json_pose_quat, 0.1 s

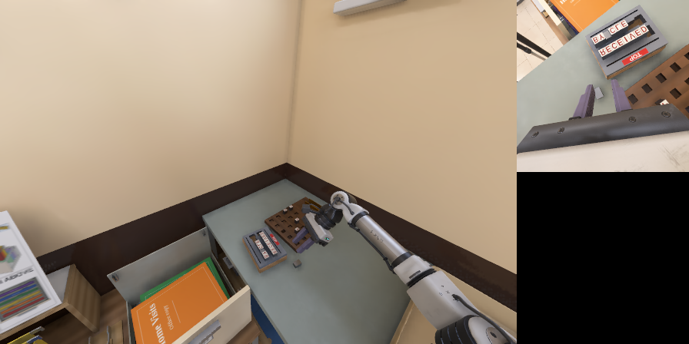R 696 41 885, -32 52 -79, 85 53 0, 31. Base. Camera 255 32 1427, 82 30 -49, 35 -94 0
{"arm": {"position": [0.696, 0.041, 0.885], "rotation": [0.280, -0.462, -0.827, -0.155], "gripper": 0.031}, "base": [0.000, 0.000, 0.000]}

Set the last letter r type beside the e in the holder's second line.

{"arm": {"position": [0.695, 0.028, 0.875], "rotation": [0.335, -0.381, -0.849, -0.150]}}
